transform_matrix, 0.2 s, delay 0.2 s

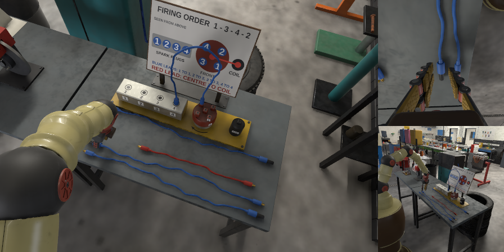R 592 348 71, -2 30 -95, -100 -5 0, 32. Base. Camera 323 -82 993, 46 13 -88, 39 -92 7
matrix: 0.052 -0.998 -0.017 0.592 -0.951 -0.055 0.305 0.348 -0.305 0.001 -0.952 0.071; gripper: 0.032
base: 0.000 0.000 0.000

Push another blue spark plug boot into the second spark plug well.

matrix: 0.052 -0.998 -0.017 0.593 -0.951 -0.055 0.304 0.350 -0.305 0.000 -0.952 0.062
